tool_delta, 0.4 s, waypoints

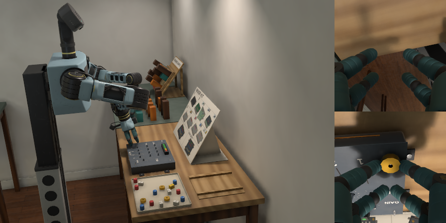R -212 838 1885, 27 96 5, -13 -1 99, 20, tips 19 -18 131, 19 18 131, -19 8 128, -19 -9 128. L -249 767 2067, -20 98 1, -7 -1 -100, 32, tips 19 24 131, 19 -24 131, -19 -24 131, -19 24 131. Base. Camera 902, -2 34 94, 100 4 0

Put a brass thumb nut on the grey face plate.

R500500501500500500514t500494500i500506500m500514503r500487503 L500500500500500500499t500500500i500500500m500500500r500500501 B500500500
